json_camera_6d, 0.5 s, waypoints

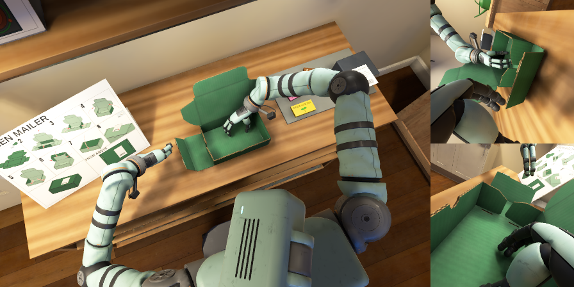R 85 -43 1060, 6 62 78, -98 18 -7, 52, tips 13 7 104, 17 72 106, 3 72 105. L -188 31 954, -8 -20 98, -91 42 1, 61, tips 13 -3 105, 18 -76 106, 3 -76 106. Base. Camera 1826, -3 -33 -94
{"right": {"position": [0.085, -0.043, 1.060], "rotation": [0.185, 0.760, -0.623, -0.981, 0.180, -0.071], "gripper": 0.052, "thumb": [0.013, 0.007, 0.104], "index": [0.017, 0.072, 0.106], "middle": [0.003, 0.072, 0.105]}, "left": {"position": [-0.188, 0.031, 0.954], "rotation": [0.416, 0.884, 0.215, -0.906, 0.423, 0.014], "gripper": 0.061, "thumb": [0.013, -0.003, 0.105], "index": [0.018, -0.076, 0.106], "middle": [0.003, -0.076, 0.106]}, "base": [0.000, 0.000, 0.000]}

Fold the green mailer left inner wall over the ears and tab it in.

{"right": {"position": [0.087, -0.036, 1.072], "rotation": [0.178, 0.750, -0.637, -0.979, 0.200, -0.038], "gripper": 0.059, "thumb": [0.012, 0.006, 0.105], "index": [0.018, 0.072, 0.106], "middle": [0.001, 0.086, 0.108]}, "left": {"position": [-0.173, 0.032, 1.016], "rotation": [0.455, 0.837, 0.303, -0.888, 0.451, 0.088], "gripper": 0.061, "thumb": [0.013, -0.002, 0.105], "index": [0.018, -0.076, 0.106], "middle": [0.004, -0.077, 0.106]}, "base": [0.000, 0.000, 0.000]}
